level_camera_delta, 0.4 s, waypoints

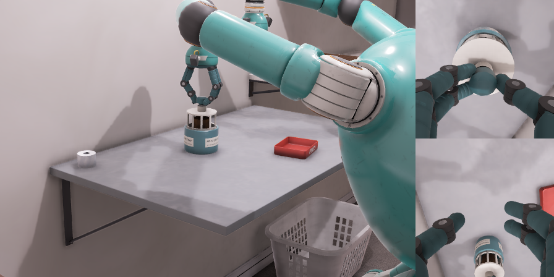R 137 253 1697, 0 100 0, 77 0 -63, 43, tips 0 -31 145, 12 29 146, -12 29 146. L -12 328 1517, 1 100 1, -95 0 31, 19, tips 0 18 145, 12 -17 146, -12 -18 146. Base. Camera 1206, 0 28 96, 100 -2 0

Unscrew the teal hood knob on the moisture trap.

R500500500500501500501t500500500i500500500m500500500 L501501498499397500485t500476488i500517493m500519493 B500500500
